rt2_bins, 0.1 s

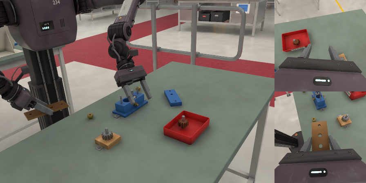R 411 -232 138, 11 67 -73, 99 -16 0, 58. L 659 19 154, 68 -19 -71, -26 -96 0, 60. Base. Camera 1230 -542 552, -66 63 -42, 71 70 -6

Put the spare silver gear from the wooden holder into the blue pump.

0 128 128 128 128 128 128 144 118 113 127 128 128 123 116 128 128 128
